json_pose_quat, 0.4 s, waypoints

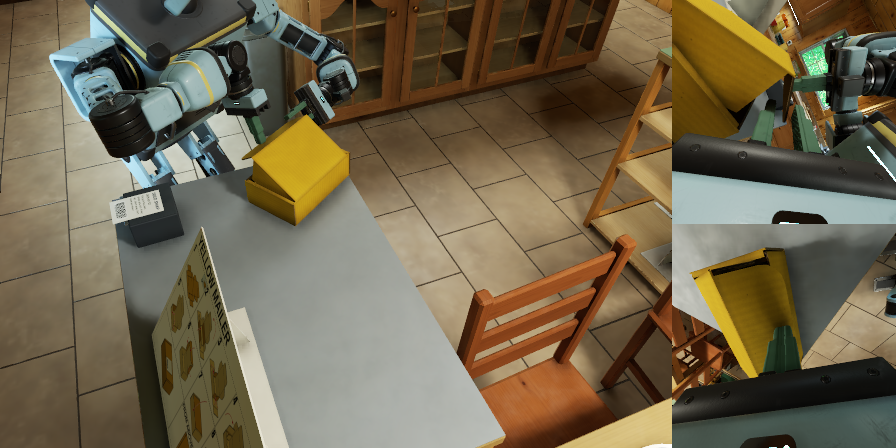R 407 -80 132, 34 0 -94, -94 -3 -34, 0. L 415 36 118, 3 -100 0, -63 -2 78, 22. Base. Camera 1200 -835 946, -41 56 -72, 81 59 -1
{"right": {"position": [0.407, -0.080, 0.132], "rotation": [0.121, -0.707, 0.686, -0.122], "gripper": 0.000}, "left": {"position": [0.415, 0.036, 0.118], "rotation": [0.663, 0.670, -0.227, 0.245], "gripper": 0.022}, "base": [0.000, 0.000, 0.000]}

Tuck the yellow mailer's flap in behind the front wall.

{"right": {"position": [0.408, -0.080, 0.132], "rotation": [0.122, -0.707, 0.686, -0.121]}, "left": {"position": [0.427, 0.088, 0.122], "rotation": [0.624, 0.694, -0.275, 0.230]}}
